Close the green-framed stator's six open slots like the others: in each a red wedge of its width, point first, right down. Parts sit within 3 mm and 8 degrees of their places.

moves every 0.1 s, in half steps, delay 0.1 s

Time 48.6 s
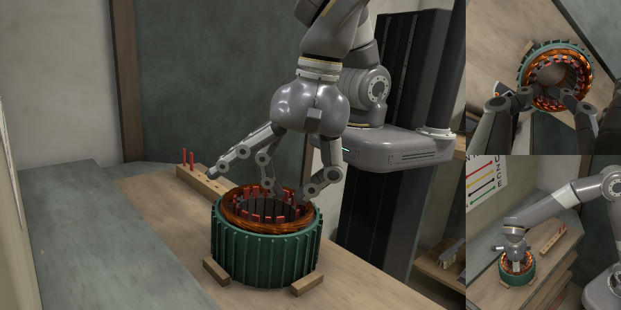C519 R524552364489599503404489525020t500478676i530625657m500521678r470625657e550436446

R488472521500498500500
R475466538500496500500t500500499
R460478560500486500500t500503499e522482546
R450492575500476500500t500504499
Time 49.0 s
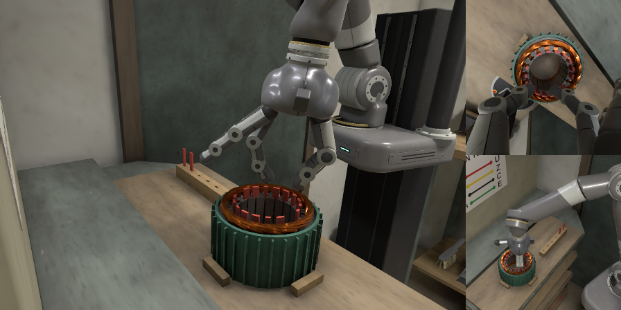C519 R519547372489599502403488519027t500472677i530625657m500522678r470625657e555432453

R444500585501472498500
R444502585501470498500
R443502587501468498500
R443502587501468498500
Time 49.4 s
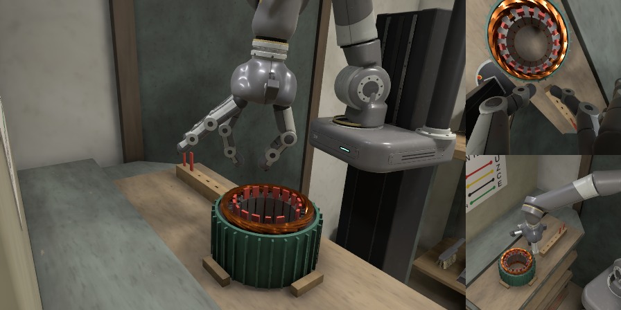C519 R506547391489599500401489496025t500474676i530625657m500523678r470625657e561429463

R443502587501470498500
R444504585501470498500e502498532
R444504585501468498500e497500533
R442502589501468498500e493502531
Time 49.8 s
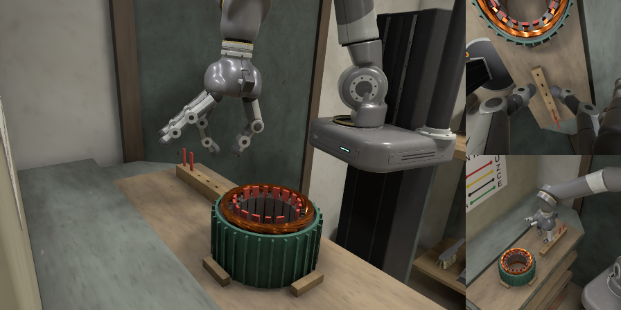C519 R494548410491600497404491472025t500474676i530625657m500523678r470625657e563429470

R443502587501468498500e488504532
R444502585503468499500e481508535
R445506584502470501500
R448512579500474500500
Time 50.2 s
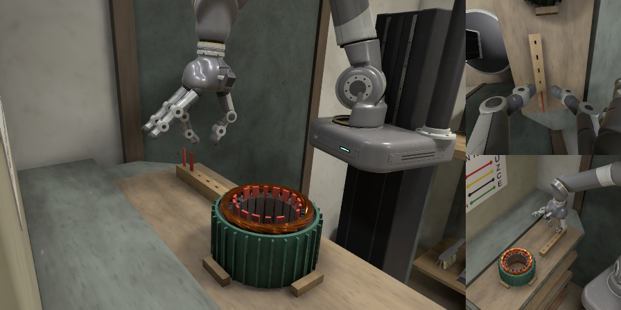C519 R483548427493600496413492452025t500474676i530625657m500523678r470625657e560429476

R458522561501484498500
R472534544503492499500
R484534523
R496526507
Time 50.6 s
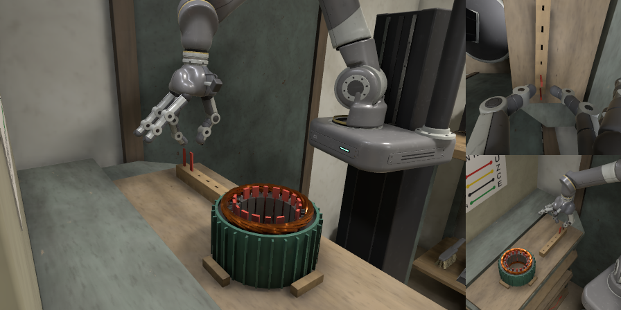C519 R475554440494600495419493442025t500474676i530625657m500523678r470625657e553433483

R500516500
hold
R502500501
hold
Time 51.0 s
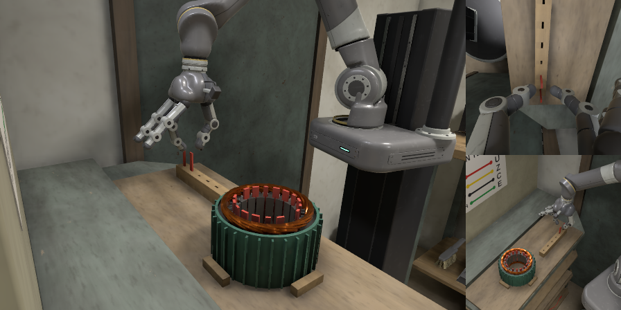C519 R475557440494600496419493442025t500474676i530625657m500523678r470625657e551434484

hold
hold
R500510500t500506500m500494500
R500518500
R498522499t500506500m500494500
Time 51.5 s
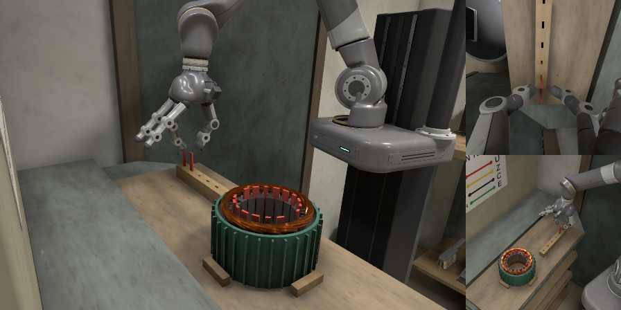C519 R475558440494600496419493442020t500477676i530625657m500520679r470625657e550435484

R498520499t500506500m500494500
R501516498t500506500m500494500
R500510500t500506500m500494500
R500504500499500502500t500506500m500494500
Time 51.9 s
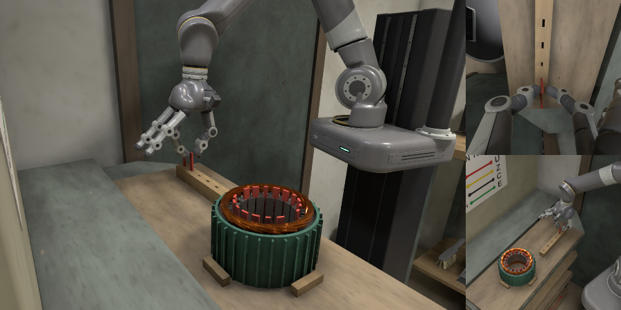C519 R475562440494600496419493442008t500483676i530625657m500514679r470625657e548436484

Rt500506500m500495500
Rt500502499m500496498
Rt500504497i500497503m500491495r500498502
Rt500508496i500493506m500485493r500494505
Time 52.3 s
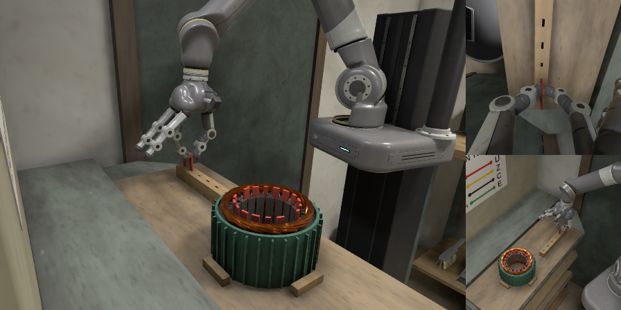C519 R475563440493600496419492442000t500487677i530625657m500510679r470625657e548436484

Rt500510496i500493506m500485493r500491508
Ri500492506r500492507
Ri500492506r500492506
R500498500t500509496i500492506r500492506
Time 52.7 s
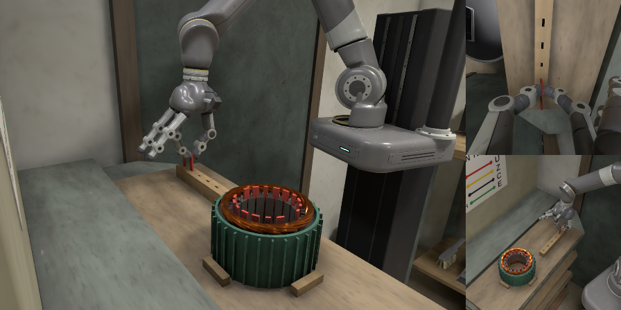C519 R475563440493600496419492442000t500487676i530617663m500509678r470617664e548436484

R500486500i500492505
R500472500i500492505r500498501
R500452500i500492505
R501434498500498500500i500492505
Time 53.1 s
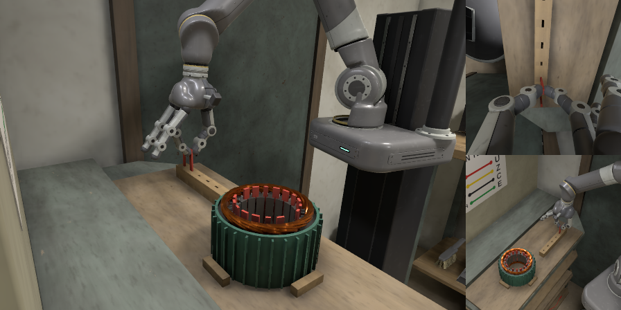C519 R475558440493600496419492442000t500487676i530606671m500509678r470608670e552434483

R504428493500494500500i500494503r500497502e539484493
R509430485501488498500i500497501r500495503
R515438474501480498500
R522450460499472497500i500497501r500498501
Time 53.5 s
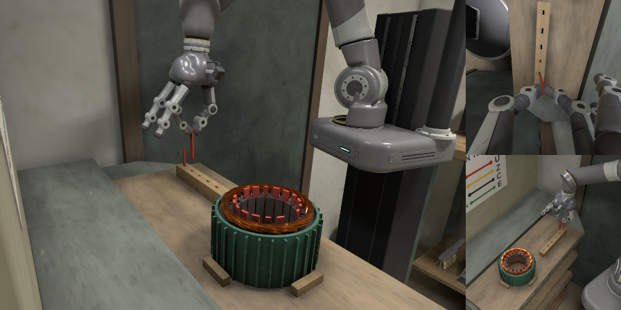C519 R476544438493600495422492438000t500487676i530599675m500509678r470605672e559431481

R528462449499468497500i500496502r500498501
R532474442500466500500
R534484439500464500500
R537492438500464500500
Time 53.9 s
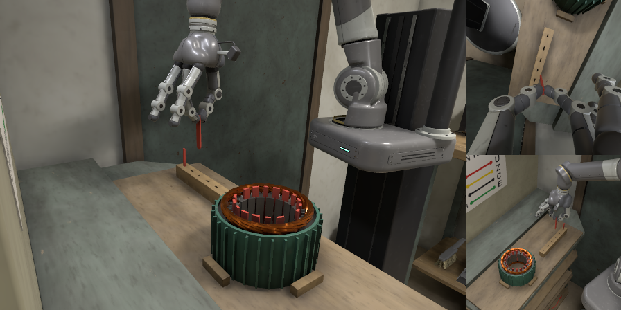C519 R482535428495600494438492422000t500487676i530596676m500509678r470602673e565428477

R534498439498466499500
R537500438499466497500i500499500r500498501
R537500438501466498500e480506502
R535502437500466500500e477506503
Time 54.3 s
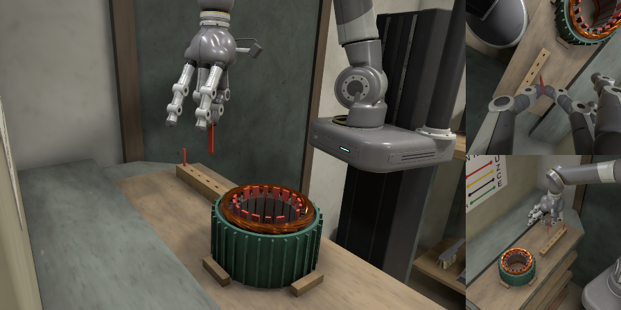C519 R490534414497600493462492408000t500487676i530595676m500509678r470602674e564428475

R535502437498466499500
R535500437498464499500
R535500437498464499500
R535500437500466500500
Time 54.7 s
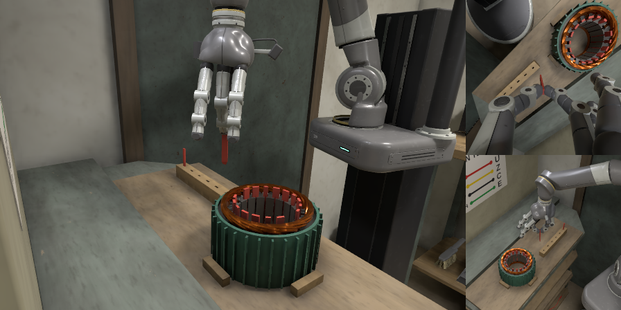C519 R498535400499600492488492401000t500487676i530594676m500509678r470600674e558430475

R535502437500466500500
R537502438497466501500
R537500438497466501500
R537500438500466500500
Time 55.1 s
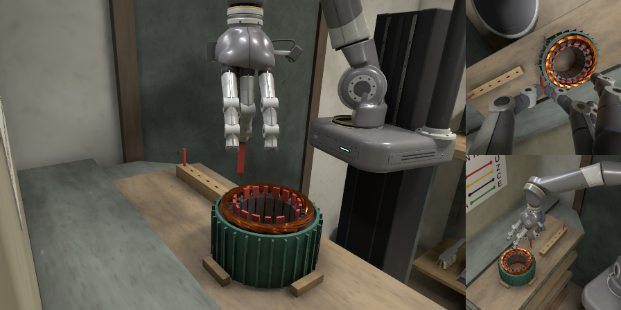C519 R506535386501600492515492401000t500487676i530594676m500509678r470600674e551433472

R535502437500466500500e457522474
R535502437498466499500
R535500437498466499500
R538500437498468499500
